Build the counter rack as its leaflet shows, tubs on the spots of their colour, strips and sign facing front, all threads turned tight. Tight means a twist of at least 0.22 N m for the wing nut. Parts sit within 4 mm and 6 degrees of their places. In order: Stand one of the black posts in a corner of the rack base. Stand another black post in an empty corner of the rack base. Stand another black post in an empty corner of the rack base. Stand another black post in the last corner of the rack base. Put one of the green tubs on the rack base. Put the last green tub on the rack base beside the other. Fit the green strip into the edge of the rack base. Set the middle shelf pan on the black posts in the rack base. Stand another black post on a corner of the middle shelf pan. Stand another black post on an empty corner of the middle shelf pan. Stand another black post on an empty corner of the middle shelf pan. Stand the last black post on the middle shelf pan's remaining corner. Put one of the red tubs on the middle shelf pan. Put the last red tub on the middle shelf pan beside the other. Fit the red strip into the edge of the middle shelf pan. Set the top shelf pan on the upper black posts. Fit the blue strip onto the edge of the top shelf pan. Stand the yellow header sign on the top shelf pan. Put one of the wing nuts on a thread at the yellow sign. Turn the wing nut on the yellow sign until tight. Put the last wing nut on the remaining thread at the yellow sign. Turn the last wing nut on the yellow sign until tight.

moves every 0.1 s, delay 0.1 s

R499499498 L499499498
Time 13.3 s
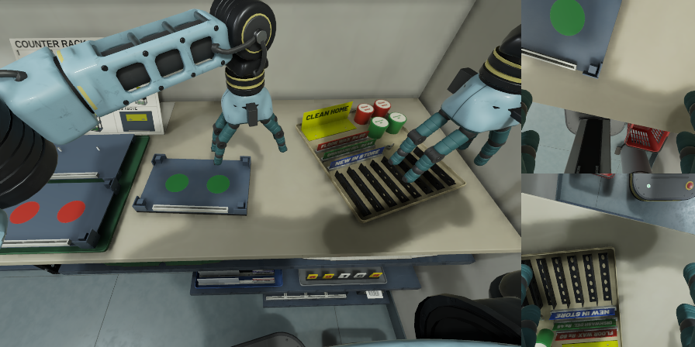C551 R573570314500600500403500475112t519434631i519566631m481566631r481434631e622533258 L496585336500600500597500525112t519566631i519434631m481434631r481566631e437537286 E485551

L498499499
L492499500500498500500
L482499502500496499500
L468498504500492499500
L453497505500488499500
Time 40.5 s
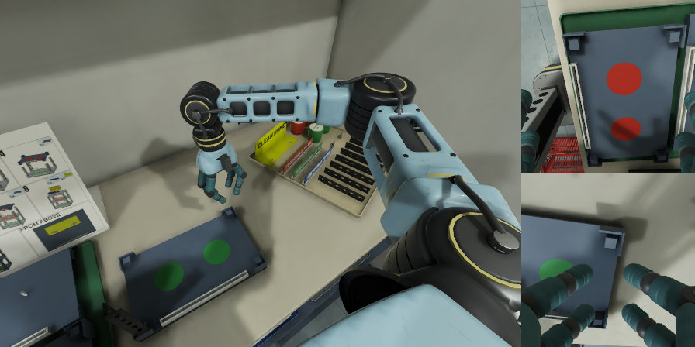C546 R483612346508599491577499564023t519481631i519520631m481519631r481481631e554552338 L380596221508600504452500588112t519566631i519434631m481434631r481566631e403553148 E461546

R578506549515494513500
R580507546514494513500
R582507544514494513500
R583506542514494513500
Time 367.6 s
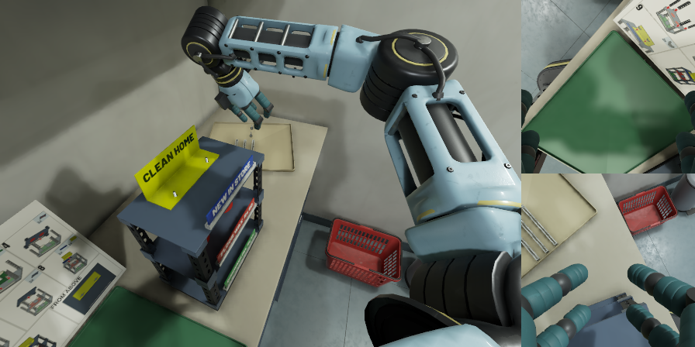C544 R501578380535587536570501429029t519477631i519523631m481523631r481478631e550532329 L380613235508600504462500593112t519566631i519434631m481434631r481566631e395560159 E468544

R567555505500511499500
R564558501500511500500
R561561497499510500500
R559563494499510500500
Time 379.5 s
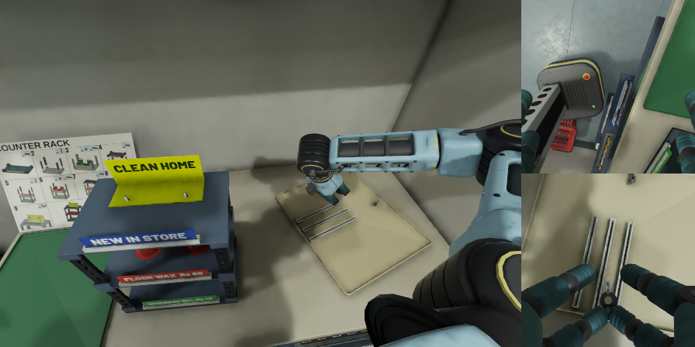C544 R548624361538587532563501422018t519483631i519517631m481507628r481493627e594554315 L379613235508600503462500593112t519566631i519434631m481434631r481566631e395560159 E468544

R437448467499492500500e460482526
R438447466499492500500e456479525
R438447466500492500500e449476524
R437447466499492500500e444464520
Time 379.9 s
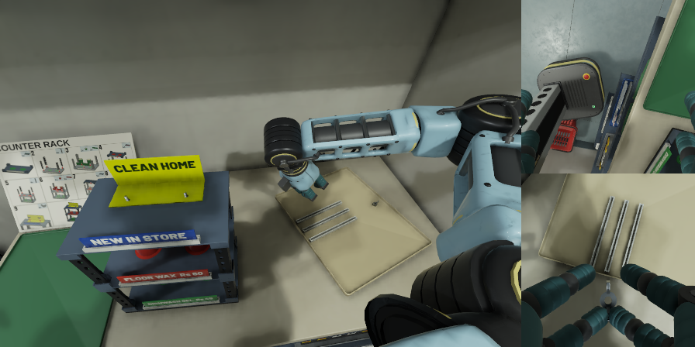C544 R528608351535587535569501428018t519483631i519517631m481507628r481493627e584549323 L379613235508600503463500593112t519566631i519434631m481434631r481566631e395560159 E468544

R437448466499492499500e439451514
R436448466499492499500e435438504
R435451467500493500500e432432493
R432456469500494500500e430440487
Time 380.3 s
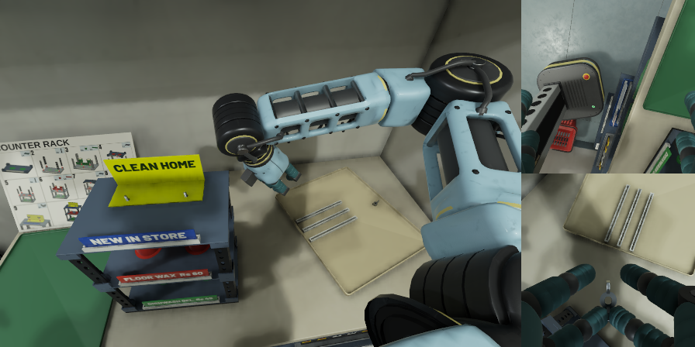C544 R509592341532587538575500434018t519483631i519517631m481507628r481493627e567536328 L379613235508600503462500593112t519566631i519434631m481434631r481566631e395560159 E468544

R427470474500495500500e425458486
R423485480
R424498485
R431506489499499501500
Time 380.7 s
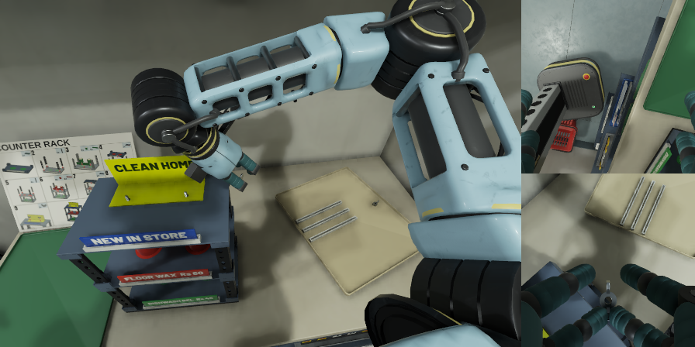C544 R488582334531586540579500439018t519483631i519517631m481507628r481493627e545521325 L379613235508600503462500593112t519566631i519434631m481434631r481566631e395560160 E468544

R445508492
R461507494
R477505496
hold
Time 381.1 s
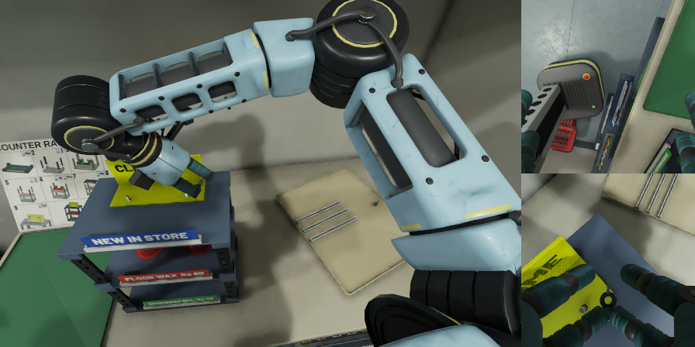C544 R469583331531586539579499439018t519483631i519517631m481507628r481493627e527523321 L380613235508600503462500593112t519566631i519434631m481434631r481566631e396560159 E468544

R497501499
hold
hold
hold
